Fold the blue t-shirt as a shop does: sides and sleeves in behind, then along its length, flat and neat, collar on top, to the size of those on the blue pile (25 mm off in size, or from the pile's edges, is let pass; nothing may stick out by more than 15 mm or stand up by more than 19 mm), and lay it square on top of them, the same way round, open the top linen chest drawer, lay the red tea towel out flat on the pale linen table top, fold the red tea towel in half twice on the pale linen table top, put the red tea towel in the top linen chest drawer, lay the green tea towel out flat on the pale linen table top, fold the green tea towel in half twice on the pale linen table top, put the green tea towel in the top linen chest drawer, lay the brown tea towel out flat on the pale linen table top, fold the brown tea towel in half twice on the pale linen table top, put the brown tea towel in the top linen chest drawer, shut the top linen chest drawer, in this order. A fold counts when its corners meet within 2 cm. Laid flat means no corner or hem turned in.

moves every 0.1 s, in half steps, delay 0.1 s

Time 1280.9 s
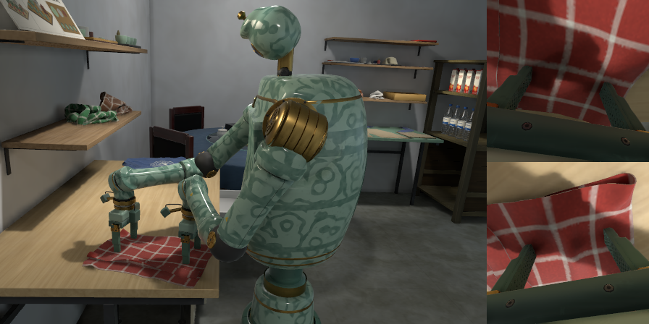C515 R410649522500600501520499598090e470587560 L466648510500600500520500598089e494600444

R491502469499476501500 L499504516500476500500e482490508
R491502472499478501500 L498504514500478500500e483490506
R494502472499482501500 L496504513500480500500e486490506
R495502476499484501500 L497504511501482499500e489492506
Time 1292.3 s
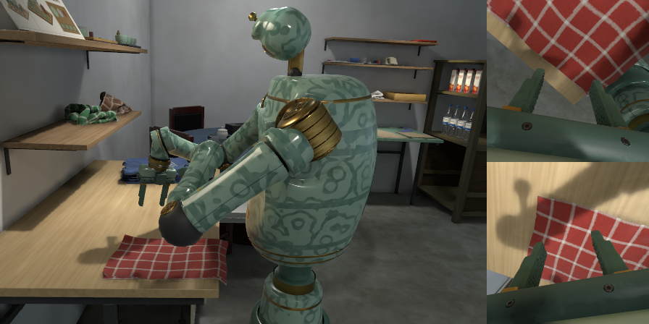C515 R434616532483598500584515552060e491586585 L473616490483599500584515552059e479578422

B449479499
B447478499
B448478499
B452480499
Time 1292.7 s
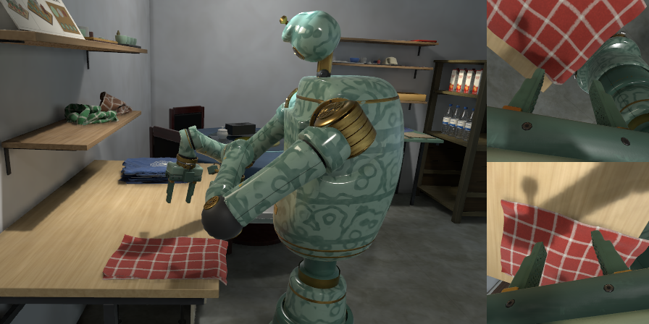C515 R456616542482598500585515551060e513586594 L494616500483598500584515551059e500578431

B459483499
B466486499
R499500499 B475490499
B486494500
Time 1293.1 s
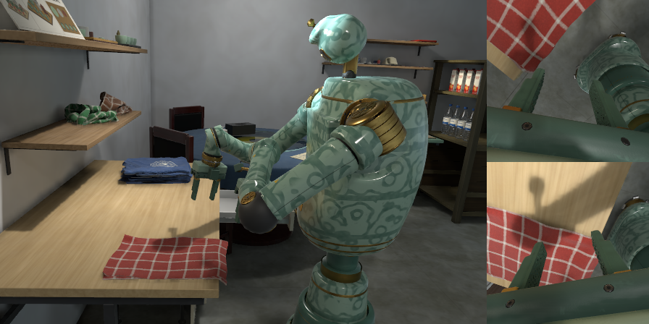C515 R473616549482598500585515551060e528586601 L511616507482598500585515551059e515578438

hold
hold
hold
hold
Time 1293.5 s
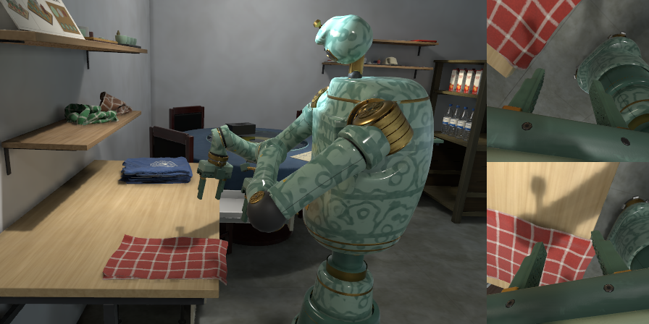C515 R474616550483598500585515551060e529586602 L512616508483598500585515551059e516578438

hold
hold
hold
R515502487497506506503 L482504475497506506503
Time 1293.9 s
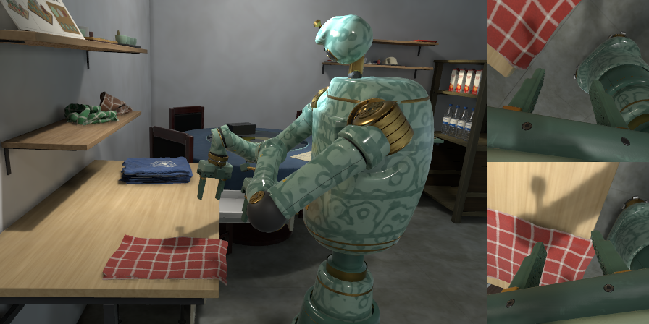C515 R474616550482598500585515551060e529586602 L513616508483598500585515551059e516578438

R532506475495512514500 L466510451496512513504
R539512468495514517500 L460514437495514517500
R536512471495514517500 L462514442493514516500
R533514474493514516500 L463514446493514516500e534516450
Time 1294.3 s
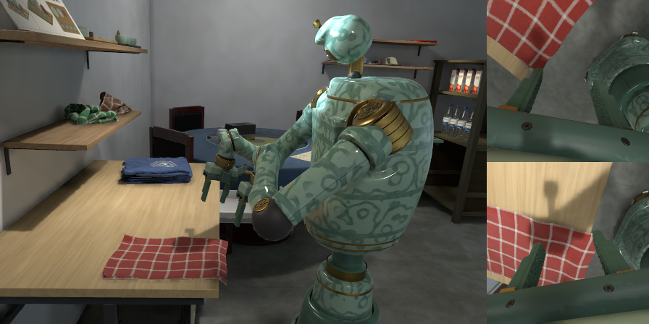C515 R481618545473596499587525543063e535591601 L506618498474597499587524544063e521581427

R532516475493514516504 L466516451493514516503
R530516474495514517500 L468518453495514517500
R529516475493514519500 L472518457495514517500
R525516480492514517500 L476518464493514516500
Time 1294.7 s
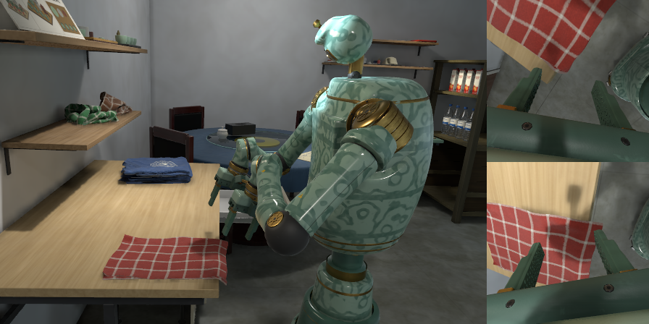C515 R487621540461592498587538533067e543596600 L499622488463593498587535533066e528583417

R522518485493514516503 L481520474493514516503
R519520488495514517500 L485522481493516516500
R515520490495514517500 L490522488495514517500
R512520490493512519500 L493520493495510520500
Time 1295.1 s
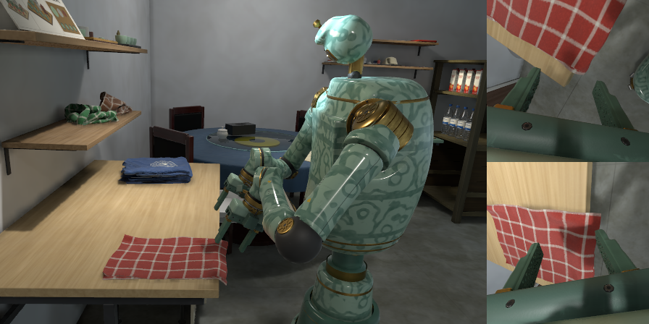C515 R491625537449586499584550522070e550599600 L495626483453588498586547521069e531582412

R510522493493508521500 L494522497495506523500
R508522494494504524500 L496524499495504526500
R510524496495504526500 L497524500494504527500
R508526494495504526500 L499524501494504527500
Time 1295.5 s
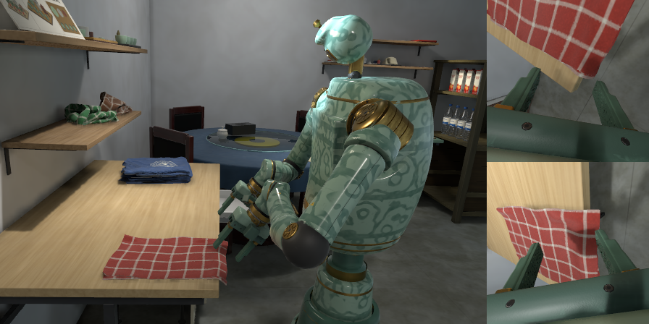C515 R493630535436577498576563515070e555599603 L494631482438579498577561516069e534585412

R508528494494504524500 L499526501495504526500
R507528496495504523500 L500526503495506526500
R507530496495504523500 L503528503495506526500
R507532496494504524500 L503530503495504526500
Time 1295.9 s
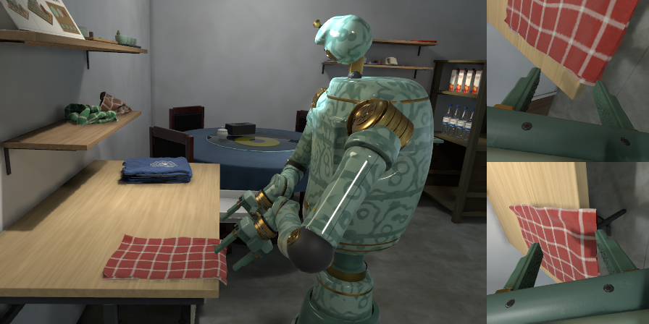C515 R495636534423564498564576510070e559600604 L493637483424565497565576510069e537588414

R506534497494504524500 L506532503495504526500
R504534498494504524500 L509532505494504524500e508516521
R504536498494504524500 L510532507494506524500
R501536499495504523500 L513532507495506526500
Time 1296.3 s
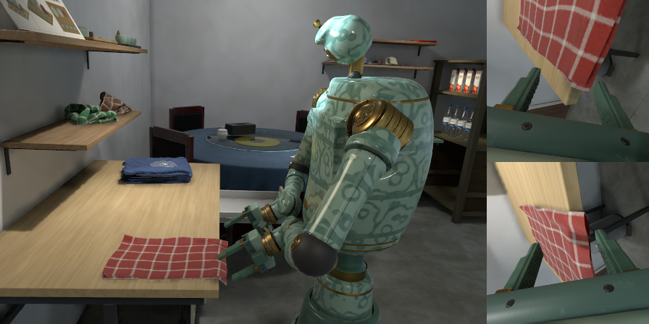C515 R496643533413549497549587504070e562601602 L494644483413550497550587505069e539592418

R500536500496504521500 L516532507495504523500
R500522500498502514500 L511518505496502516500
hold
L500500500
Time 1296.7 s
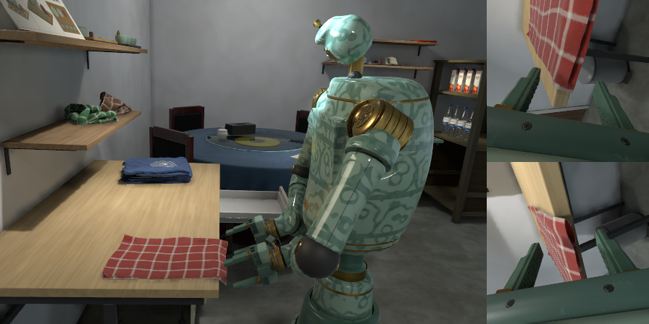C515 R496649533407537498537593501070e564603599 L497649485407537498537593501069e542596422

hold
hold
hold
R489500503 L487500499
R475502506e479496502 L474502498
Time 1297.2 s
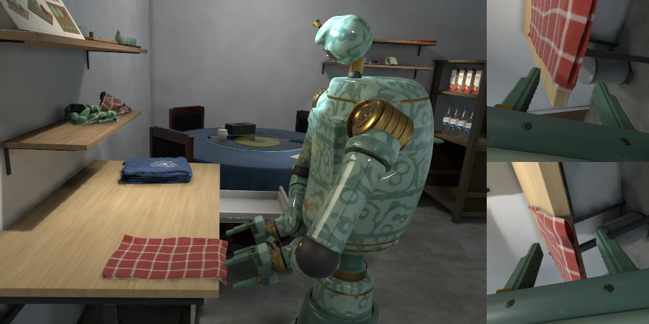C515 R496649533407538498538593501070e563602599 L497649485407537498537593501069e542595422

R468502508e475494503 L469502498
R468502508 L470502499
R470502508 L470502499
R473500508500500500492 L472500498500500500492
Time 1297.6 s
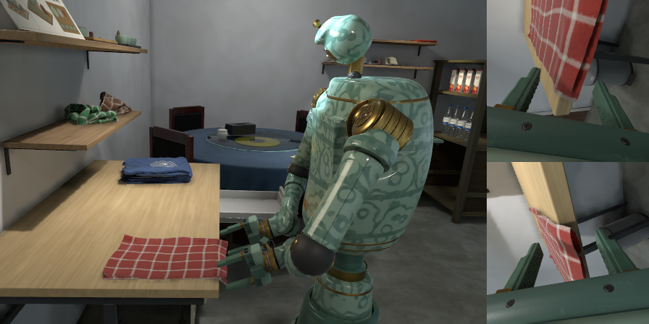C515 R489650535407538498538593501070e559601600 L490650484407537498537593501069e539594423

R485496505 L483496498
R496492502500500500492 L496490499500500500490
R503488500 L503488500
R504486501500500500491 L504484501500500500491
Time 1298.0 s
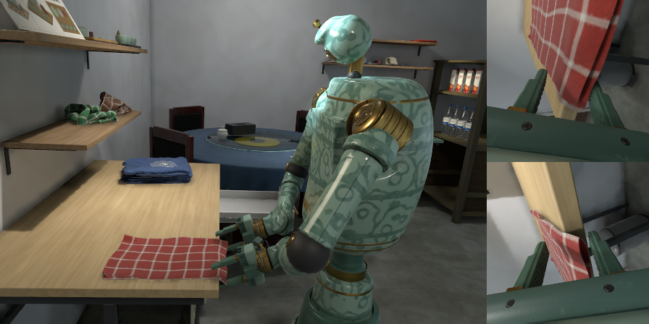C515 R486649536407538498538593501053e558601600 L487650484407538498538593501054e538593422

R504486501 L506478500
R506486500499500501492 L506468500499500504487e494492492
R508486500 L507464501
R506498500500500500500 L506496500500500500500
